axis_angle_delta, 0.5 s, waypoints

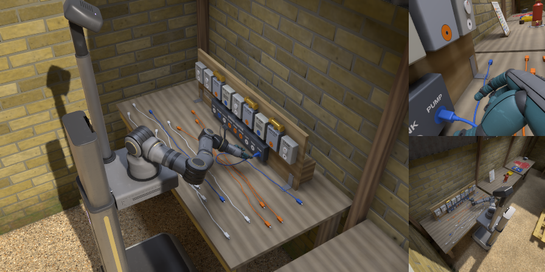R 544 -80 86, 82 2 -57, 3 -100 0, 33, tips 12 8 104, 13 71 105, 5 37 62. Base. Camera -296 -1196 1318, 37 68 -63, 87 -49 -1

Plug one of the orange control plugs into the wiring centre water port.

position: -3.0 19.0 1.0; rotation: -0.01 0.00 1.00 34.4; gripper: 3.4; thumb: 0.0 0.0 0.0; index: 0.0 0.0 0.0; middle: 0.0 0.0 0.0
